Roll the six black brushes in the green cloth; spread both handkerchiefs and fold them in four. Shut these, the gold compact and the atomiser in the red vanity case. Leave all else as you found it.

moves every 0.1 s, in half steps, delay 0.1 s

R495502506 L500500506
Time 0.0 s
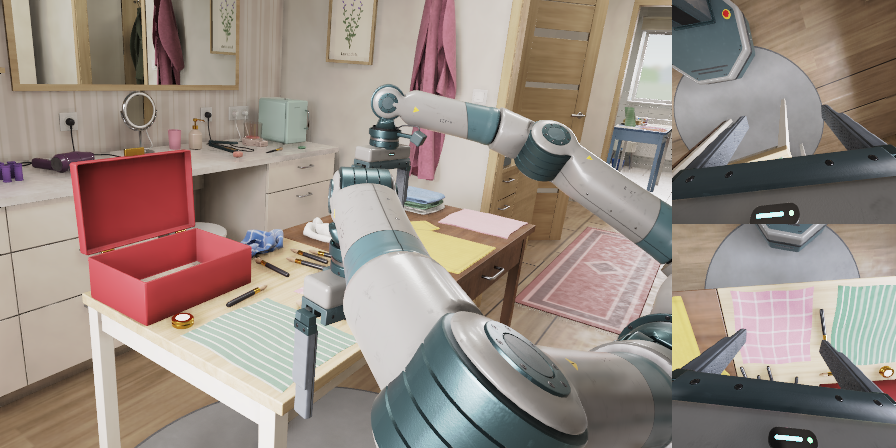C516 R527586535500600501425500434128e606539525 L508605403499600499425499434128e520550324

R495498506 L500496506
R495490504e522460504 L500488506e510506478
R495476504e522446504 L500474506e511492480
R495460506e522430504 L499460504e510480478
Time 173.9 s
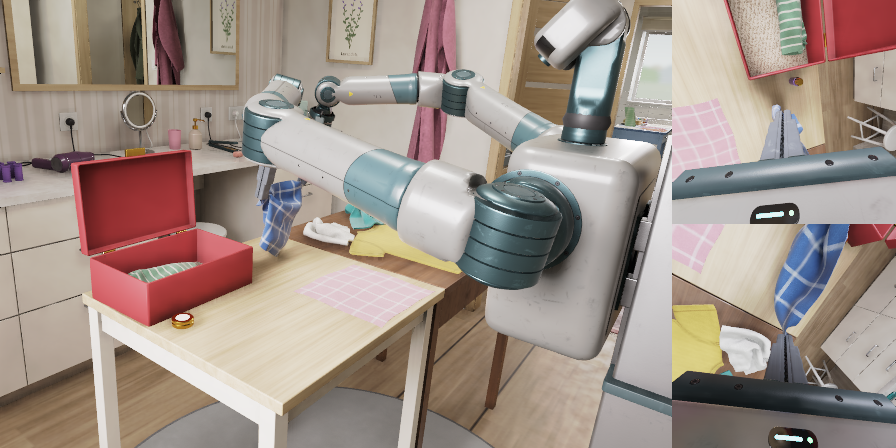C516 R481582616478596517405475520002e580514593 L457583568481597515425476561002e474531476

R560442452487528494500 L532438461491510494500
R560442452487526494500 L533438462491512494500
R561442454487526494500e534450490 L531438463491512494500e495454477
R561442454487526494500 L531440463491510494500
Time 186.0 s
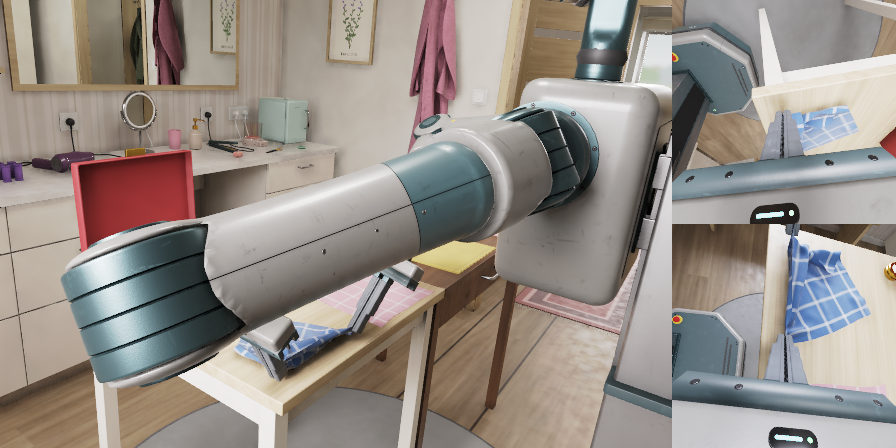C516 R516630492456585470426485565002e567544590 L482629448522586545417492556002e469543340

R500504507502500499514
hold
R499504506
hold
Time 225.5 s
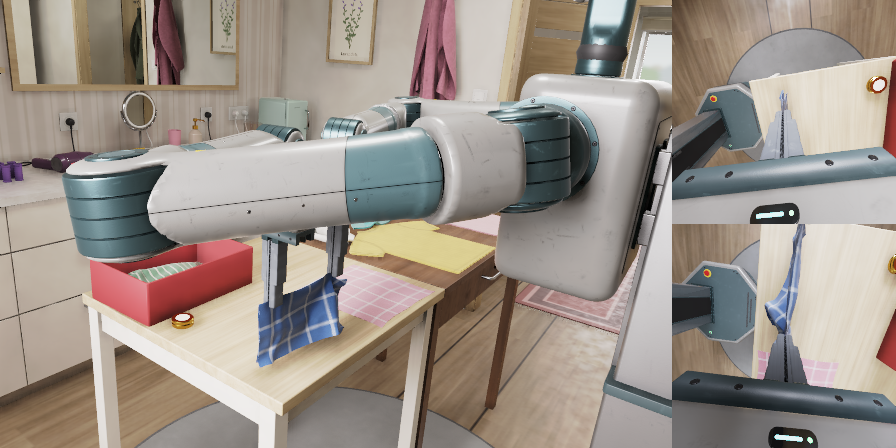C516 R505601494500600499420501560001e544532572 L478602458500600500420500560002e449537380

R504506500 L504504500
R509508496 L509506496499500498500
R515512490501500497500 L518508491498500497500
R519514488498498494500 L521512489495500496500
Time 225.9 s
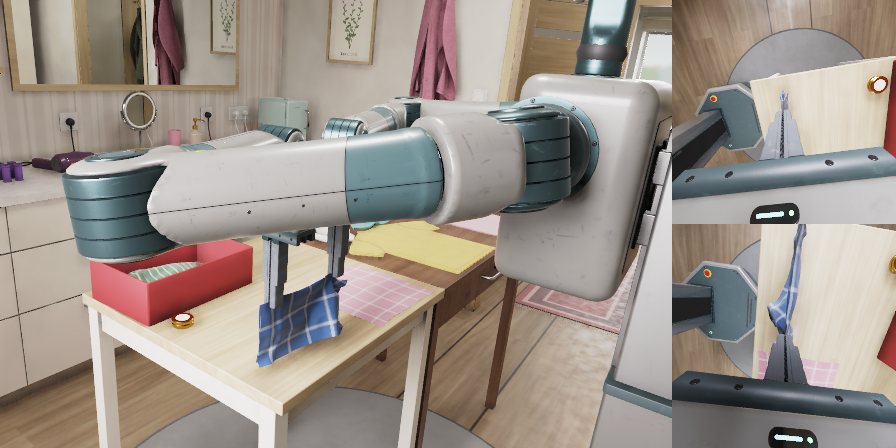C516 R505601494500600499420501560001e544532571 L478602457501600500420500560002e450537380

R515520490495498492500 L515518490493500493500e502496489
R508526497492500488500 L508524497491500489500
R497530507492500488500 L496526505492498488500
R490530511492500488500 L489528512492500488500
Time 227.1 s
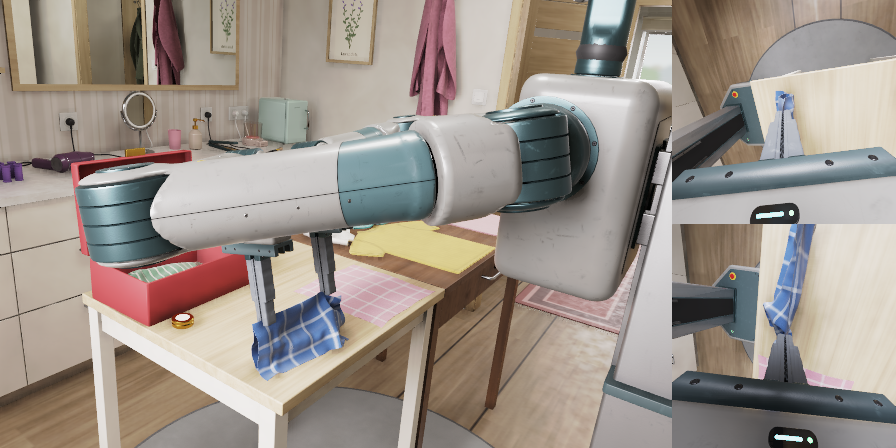C516 R501612496520597486422524558001e545543571 L475613460519597486422524558002e449542388

R475530521491500487500 L474528522491500487500
R475530521491500487500 L474528522491500487500
R475528521491500487500 L474528519490500488500
R474528519491500489500 L477528520491500489500
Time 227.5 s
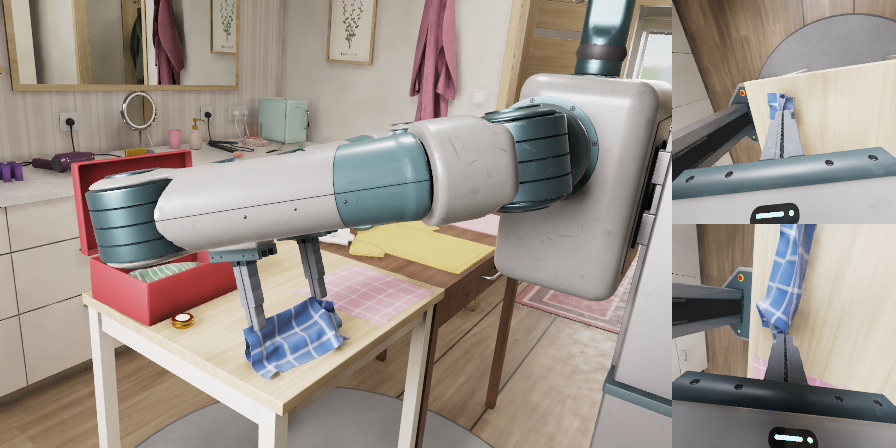C516 R497617499527594481424533556001e544547568 L470617463527594480424533556002e448545394

R476528518491500489500 L477528520492500491500
R477526520492500491500 L477526520494500490500
R479526519494500490500 L479526519492500491500
R479528519494500490500 L478526517492500491500
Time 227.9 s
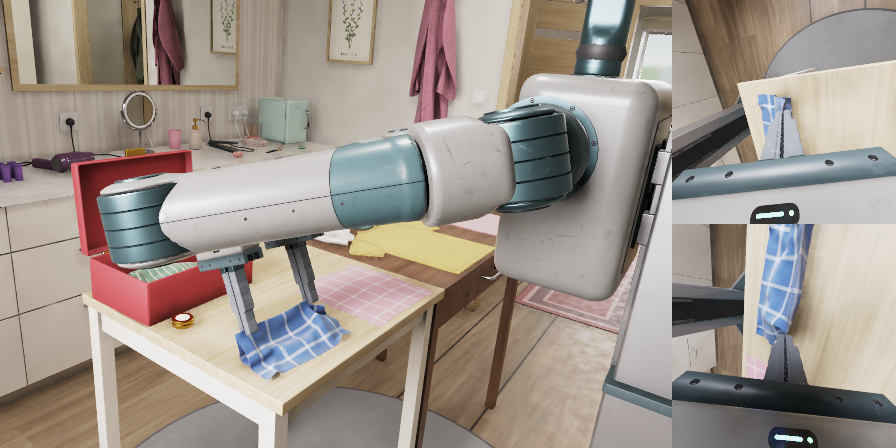C516 R493621502533591476427541554001e542550565 L467621466533591476427541554002e449548401

R478528517494500490500 L479526519492500491500
R479526519492500491500 L479526519494500490500
R479526519491500489500 L479526519492500488500
R479524519491500489500 L479526519491500489500
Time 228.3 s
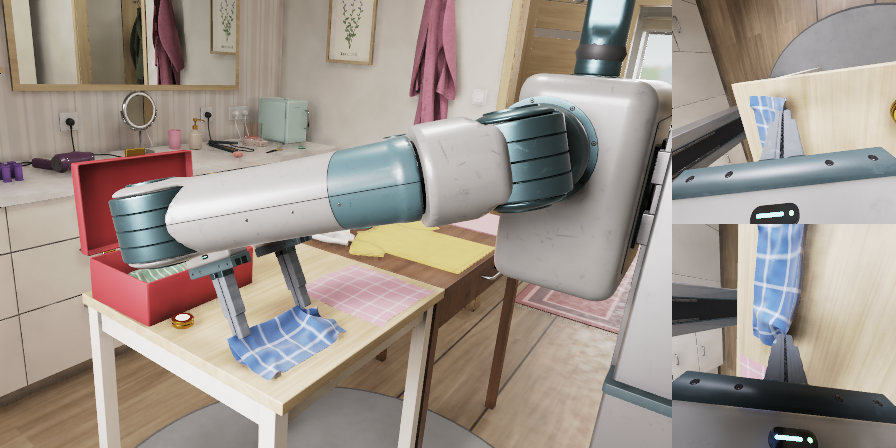C516 R489625505539588472429548552001e540553561 L463625469539588472429548552002e449551408

R478524517494500490500 L478524517492500491500
R479520516496500493500 L479520516494500494500
R481518515497500495500 L479516516495500496500
R483514514498500497500 L482514516497500495500
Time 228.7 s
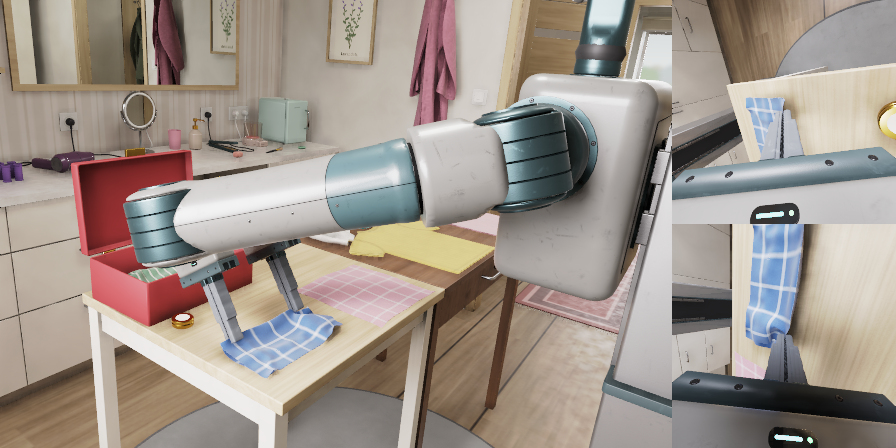C516 R486629508544584468432554550001e536556554 L459629471544584468432554550002e450553415

R485512514498500497500 L485510514
R489510512 L489508512
R494508509499500498500 L491506508497500499500
R498504504
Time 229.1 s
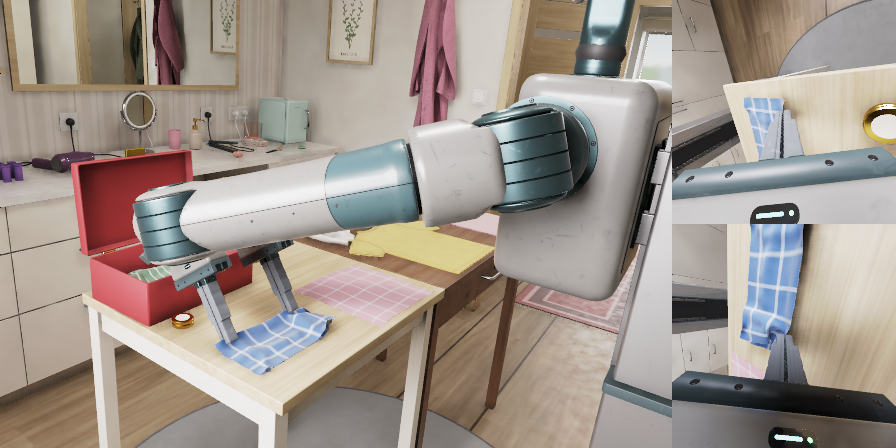C516 R483630510546582467434557549001e534556549 L457631473546582467434557549002e451554420

hold
hold
hold
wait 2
R502502499 L502500499
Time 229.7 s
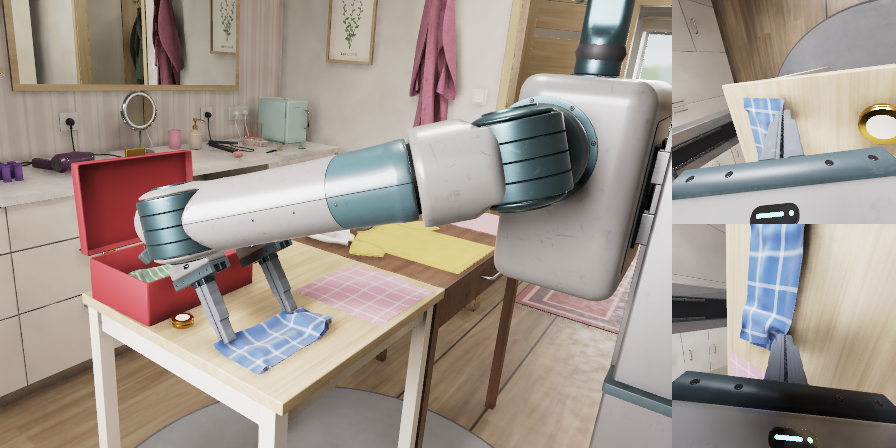C516 R483631510546582466434557549001e533556548 L456631474546582466434557548002e452555421

hold
hold
hold
R506498498499500498514
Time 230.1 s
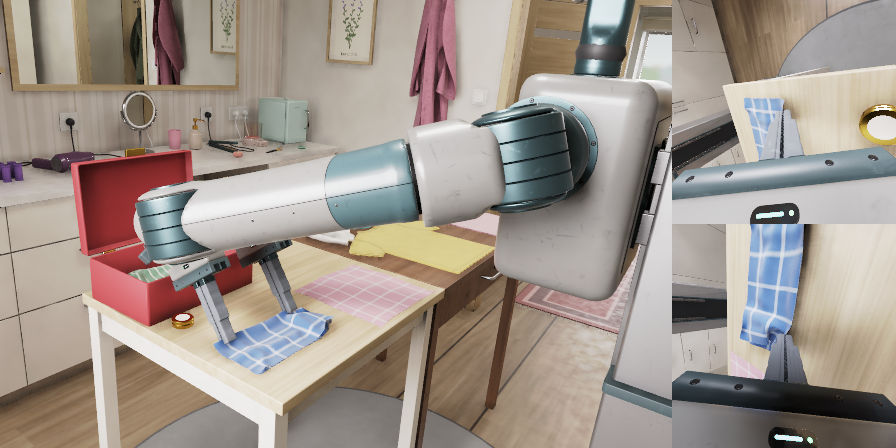C516 R483631510546582467434557549001e533556548 L456631474546582466434557548002e452554421

R509494496
R509494496
hold
hold
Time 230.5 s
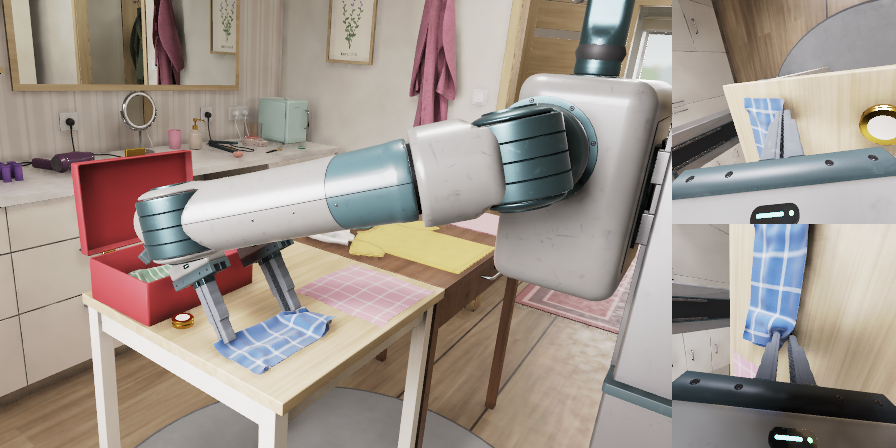C516 R484630509546582466434557549015e534556549 L456631474546582466434557548002e452554421

hold
R498500504501500502500
R493496507503500505500
R486492511504500507500
R482486516505500508500
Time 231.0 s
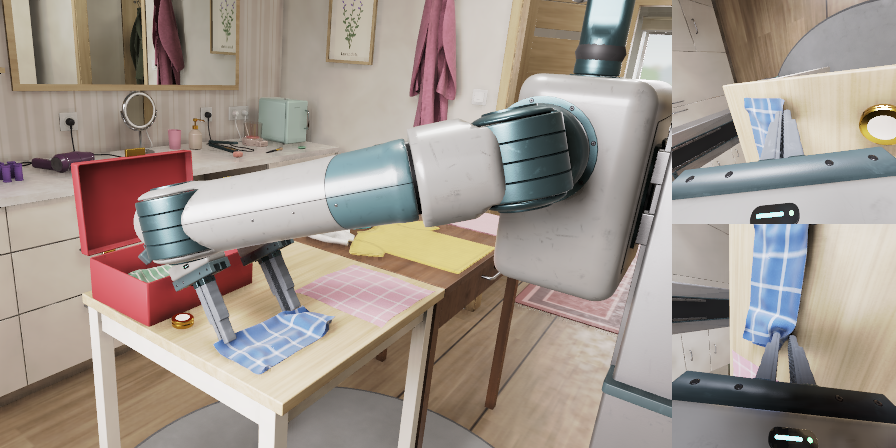C516 R483629510545583467433556549015e534556550 L456631474546582466434557548002e452554421

R479484516508500512500
R481482515510500515500
R485482510515500524500
R490482506521500529500
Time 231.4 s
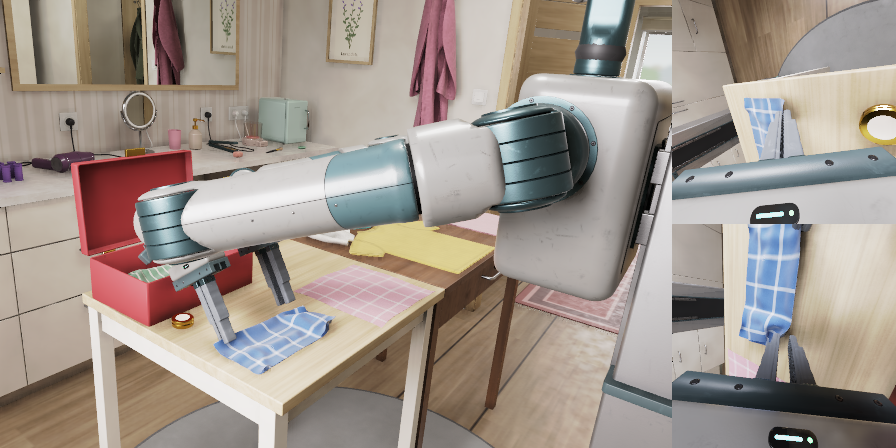C516 R480626512539587471430549552015e534552552 L456631474546582466434557548002e452554421

R494480499524500534500
R498480497524500534500
R500482496519500530500
R500486496515500524500
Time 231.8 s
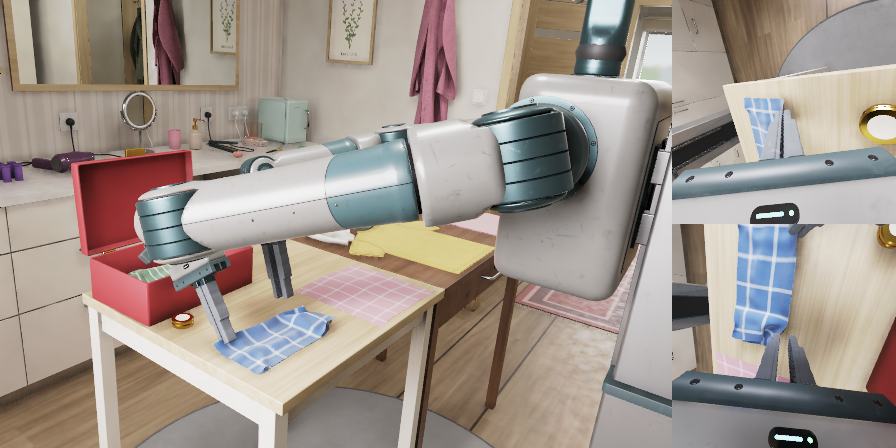C516 R479623512522596485422527557015e538547561 L456631474546582466434557548002e452555421

R501492497510500515500
hold
hold
hold
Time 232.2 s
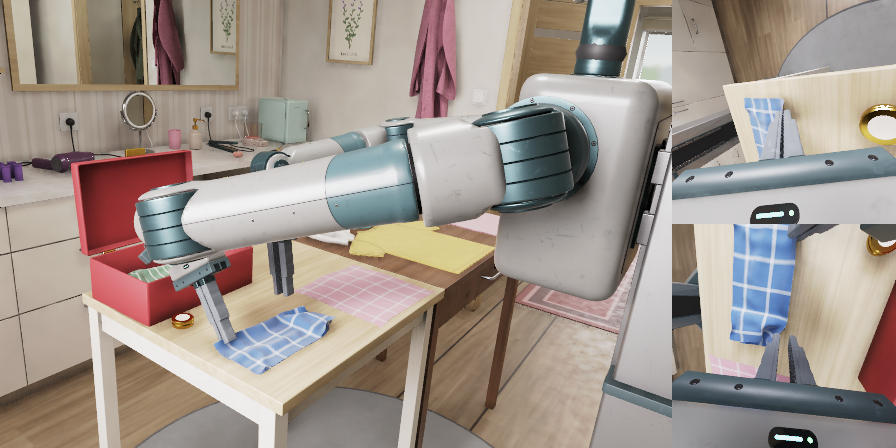C516 R479621511514599490421517558015e540543565 L456631474546582466434557548002e452555421

hold
R502502503494500494503
R506504506491500489507
R510506508485500481500
R513508509481500474503
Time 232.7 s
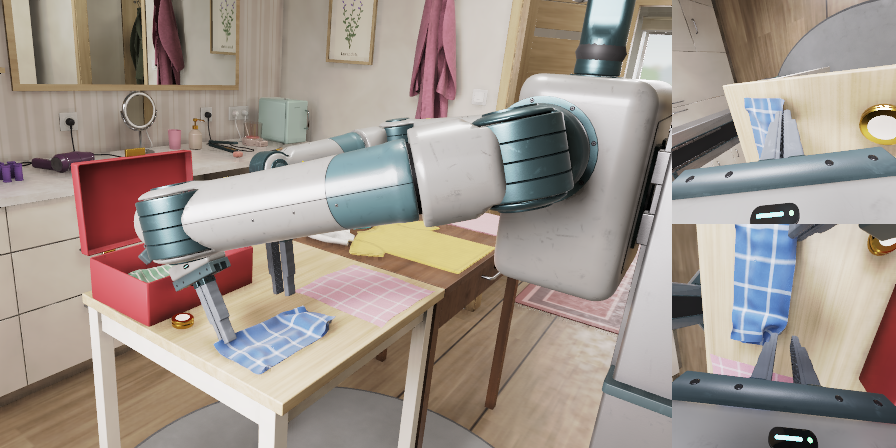C516 R479621511516598488421520558022e540544565 L456631474546582466434557548002e452554421

R514508510478500469500
R515506512477500467504
R515506512477500467500
R515506512478500469500
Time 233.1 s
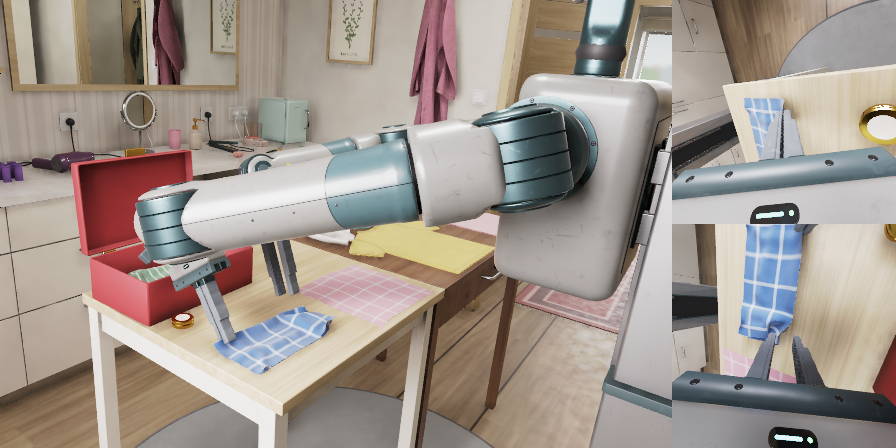C516 R481622513531592477426539555029e538548561 L456631474546582466434557548002e452554421

R514506510481500474500
R512504507484500479500
R508504505490500488500
R505502504494500494503
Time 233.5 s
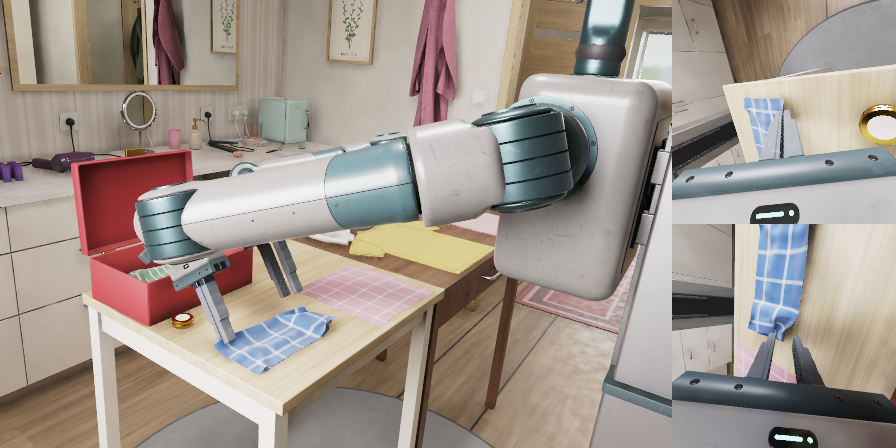C516 R483622514545583466434556549029e535551554 L456631474546582466434557548002e452554421

R502502503499500498500
hold
hold
hold
hold
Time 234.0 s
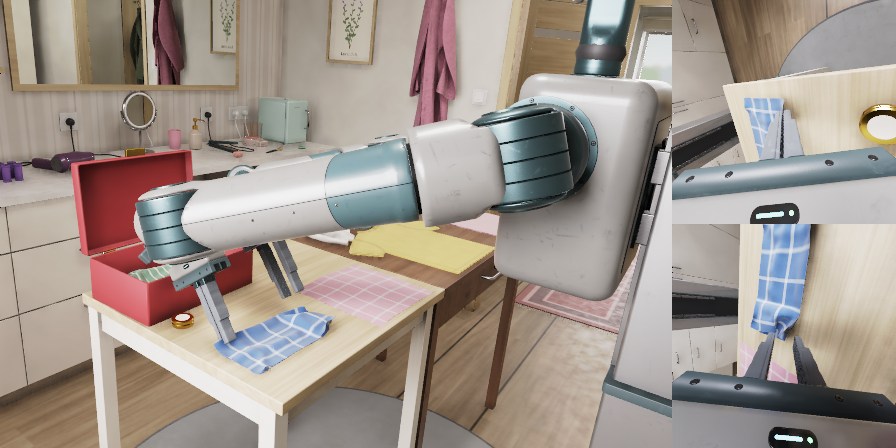C516 R483622515547581464435559548032e534552552 L456631474546582466434557548002e452554421

hold
R503504498502500503500
R505508497505500508497
R508512495509500513500
R512514492512500519500
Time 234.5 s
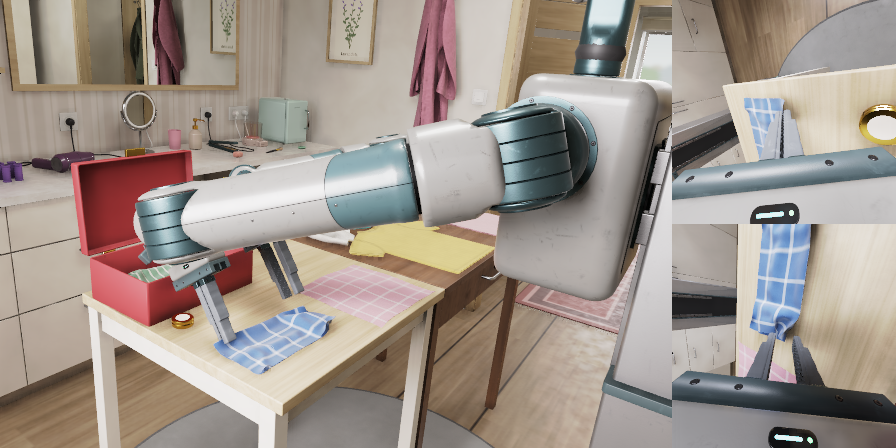C516 R484623514545582466434557549029e535552554 L456631474546582466434557548002e452554421

R513514491515500519500
R514516489515500519500
R512518490510500515500
R513522491505500508497
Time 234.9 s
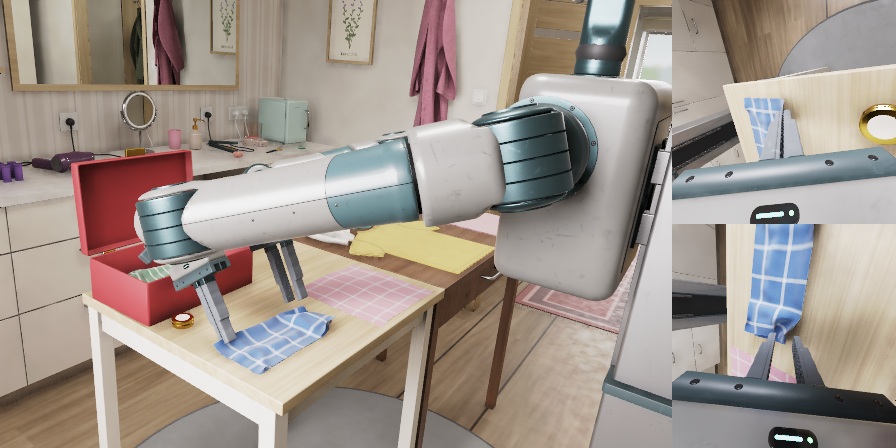C516 R486625512536589474428545553029e539551561 L456631474546582466434557548002e452554421

R512522492
R510524494
R508520497
R506516498
